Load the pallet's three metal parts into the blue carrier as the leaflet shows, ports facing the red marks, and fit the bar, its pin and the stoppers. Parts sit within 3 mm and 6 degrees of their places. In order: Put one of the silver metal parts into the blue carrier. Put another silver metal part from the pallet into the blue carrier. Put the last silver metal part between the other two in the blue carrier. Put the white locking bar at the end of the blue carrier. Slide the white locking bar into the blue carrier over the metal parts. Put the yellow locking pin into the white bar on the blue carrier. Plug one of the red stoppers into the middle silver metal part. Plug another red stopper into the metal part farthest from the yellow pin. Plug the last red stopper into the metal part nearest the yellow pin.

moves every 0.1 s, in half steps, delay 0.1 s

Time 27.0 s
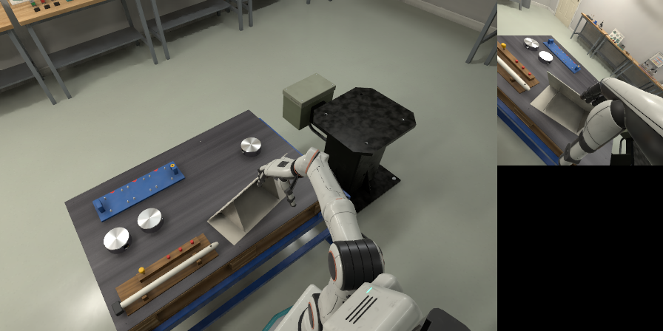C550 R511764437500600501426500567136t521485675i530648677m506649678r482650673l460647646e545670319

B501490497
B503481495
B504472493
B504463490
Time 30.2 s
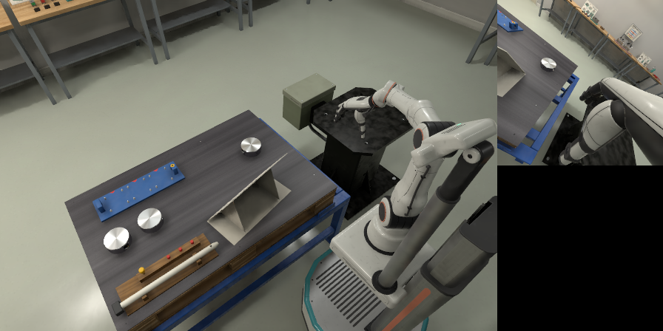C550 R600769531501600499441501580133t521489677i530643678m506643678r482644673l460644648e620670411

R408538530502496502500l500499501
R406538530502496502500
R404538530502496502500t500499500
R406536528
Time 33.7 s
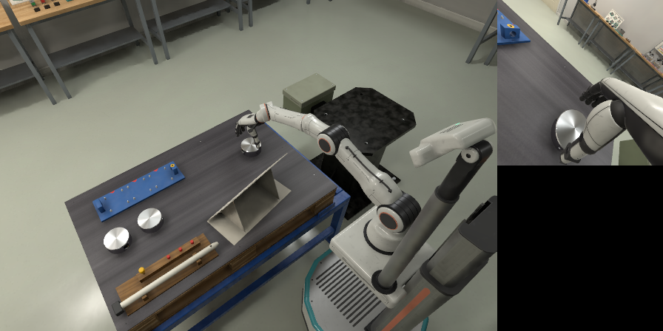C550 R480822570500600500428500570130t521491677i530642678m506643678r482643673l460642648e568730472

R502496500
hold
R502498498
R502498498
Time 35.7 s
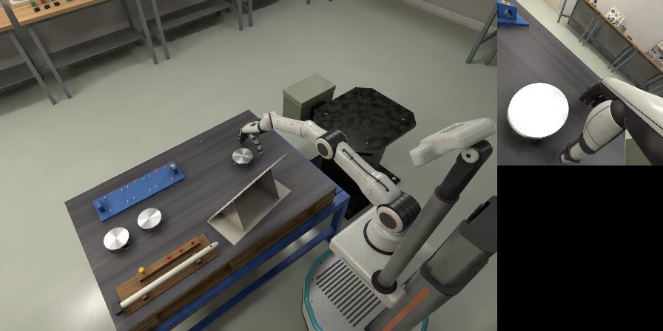C550 R483840574500600500428500570130t521491677i530642678m506642678r482643673l460642648e568740476

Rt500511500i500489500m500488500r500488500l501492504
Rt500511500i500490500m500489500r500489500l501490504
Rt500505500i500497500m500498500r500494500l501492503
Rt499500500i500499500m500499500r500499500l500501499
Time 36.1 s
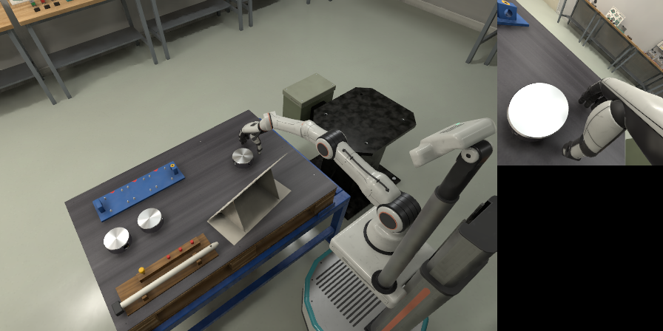C550 R483840574500600500428500570105t522503677i530629678m506630678r482630673l461633652e568740476

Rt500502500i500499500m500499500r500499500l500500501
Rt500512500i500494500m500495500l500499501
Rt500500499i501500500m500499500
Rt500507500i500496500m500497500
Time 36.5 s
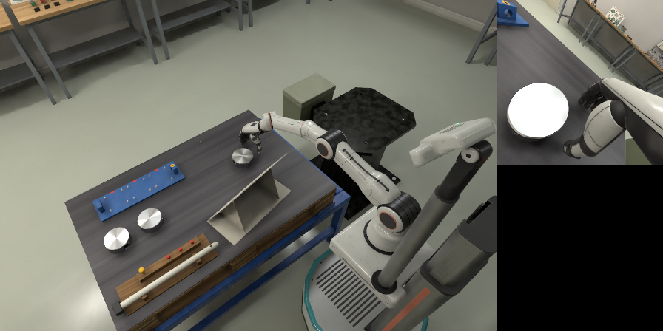C550 R483840574500600500428500570096t522510677i530626678m506628678r482629673l461632653e568740476

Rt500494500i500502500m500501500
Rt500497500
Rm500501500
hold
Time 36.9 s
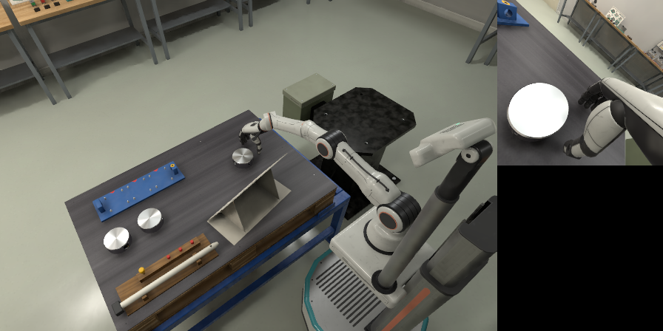C550 R483840574500600500428500570101t521506677i530627678m506628678r482629673l461631653e568740476

hold
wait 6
R502484498t500494500i500506500m500506500r500506500l500505498
R502470498t500489500i500512500m500511500r500511500l499509496
R499460494t500487500i500510500m500513500r500512500l499510495
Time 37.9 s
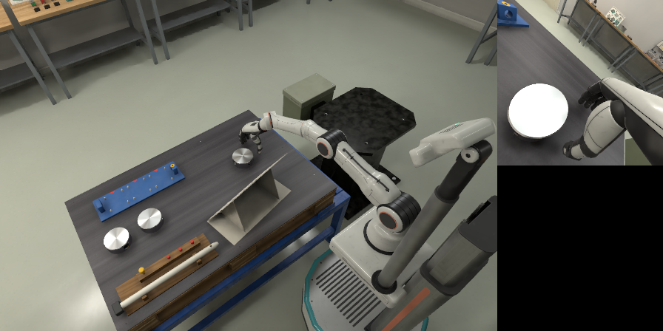C550 R483837574499600500428500570113t521499677i530634678m506634678r482635673l461636652e569738475

R495460487i500508500r500508500
R488456477500498500500
R482452466
R473456451500496498500
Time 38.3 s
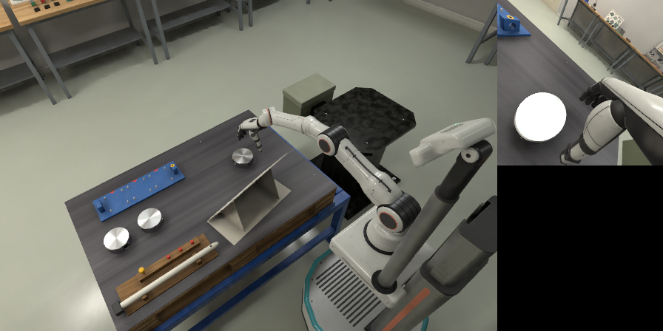C550 R481829570499600500428499569130t521491677i530642678m506642678r482642673l461637651e569732474

R466462442
R465472436500496500500
R466482438498496500500
R472490447498496498500
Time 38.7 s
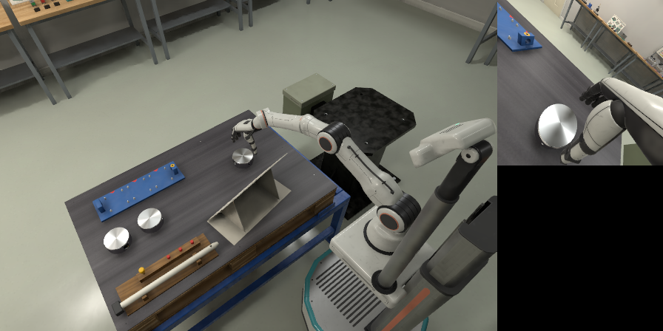C550 R473822556499600501426499567130t521491677i530642678m506642678r482643673l461637651e566720465

R476494457
R485500470498498500500
R492506481
hold
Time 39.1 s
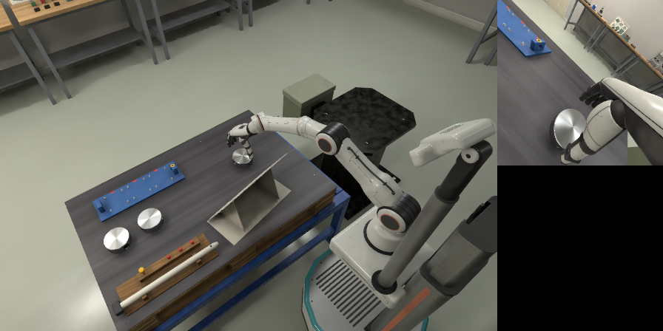C550 R469822550500600500425500566130t521491677i530642678m506642678r482643673l461637651e564719463

R500500498
hold
hold
R502498498
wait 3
R506506505
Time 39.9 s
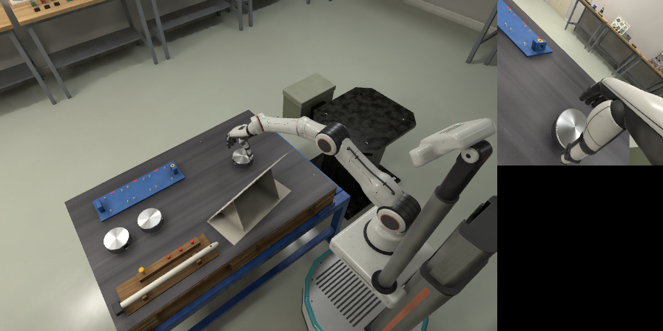C550 R469823549500600500425500566130t521491677i530642678m506642678r482643673l461637651e564719463

R509518509
R513528513
R513532513
R513538511502500502500
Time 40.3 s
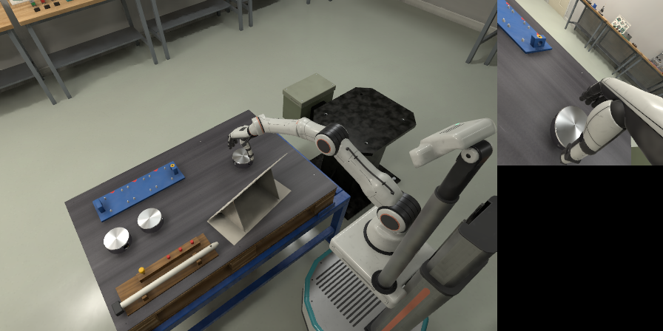C550 R471828552500600500425501566130t521491677i530642678m506642678r482643673l461637651e564722465

R509540507
R504538502
R502534500
R502528498
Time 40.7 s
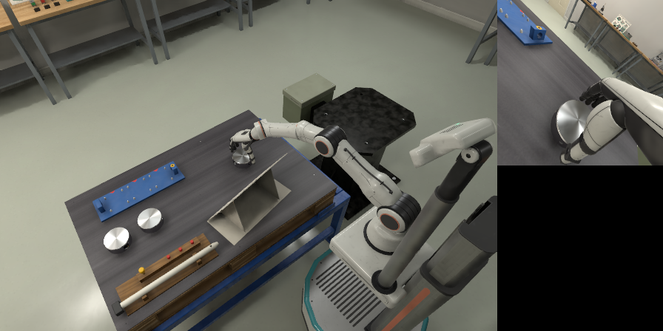C550 R471836553500600500425500566130t521491677i530642678m506642678r482643673l461637651e564726466

R502520498
R500508498
hold
hold
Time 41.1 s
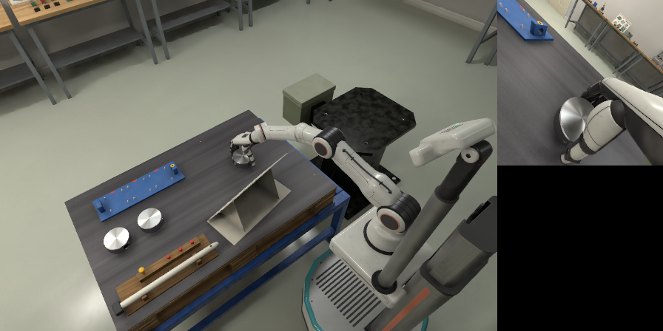C550 R471840553500600500425499566130t521491677i530642678m506642678r482643673l461637651e563728467

R502498500
Rt500503500i500498500m500497500r500498500l500496502
Rt500508500i500493500m500492500r500492500l500494503
Rt500512500i500490500m500488500r500488500
Rt500510500i500490499m500489500r500489500
Rt500499500i500502500m500499500r500496500l500501500
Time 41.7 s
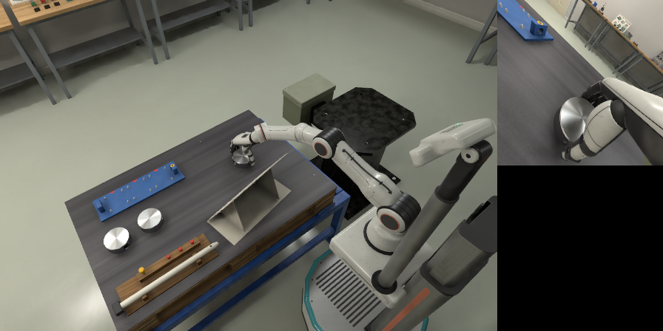C550 R471840553500600500425499566115t521499677i530635678m506635678r482635673l461632653e563728467

Rt500509501i500498501m500498500
Rt501521502i499492502m500496500
Rt501530501i499486502m500492500
hold
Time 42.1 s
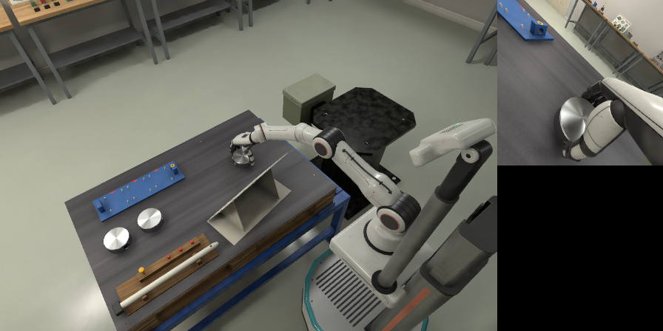C550 R471840553500600500425499566112t521501677i530635679m506634678r482631673l461631654e563728467

Ri500486501m500491500r500499500
Rt501527500
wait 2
R502486500
R502470500
R500450500
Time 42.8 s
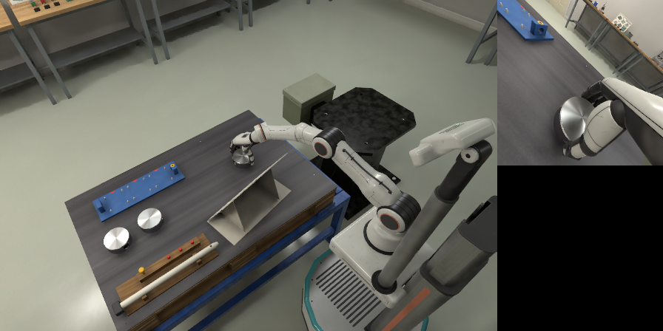C550 R472839552500600500425500566111t521502677i530635678m505634678r482630673l461631654e563728467

R500428502
R508410501500502500500
R518410502498506500500
R534414502496512500500
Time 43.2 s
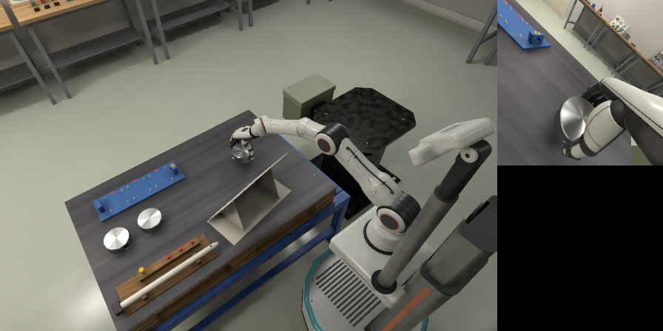C550 R472826553500600500426500567111t521502677i530635678m505634678r482630673l461631654e565721465

R548426501494516497500
R564436501492522497500
R579446498492528497500
R591456494492532495500
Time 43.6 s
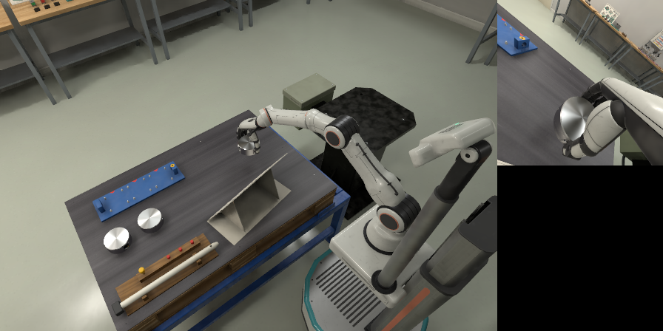C550 R484813553500600496436503577111t522502677i530635678m505635678r482630673l462631654e571709461

R592462490492534495500
R592468484492534495500
R591470478493534493500
R590472469495534493500
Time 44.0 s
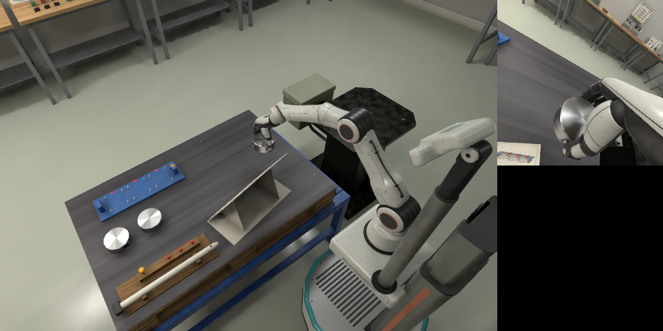C550 R503807550499600490458508590111t521503677i530635678m505635678r482630673l462631654e580697455

R588476463497534494500
R587482457499536494500
R582486452499536492500
R580490446499536492500
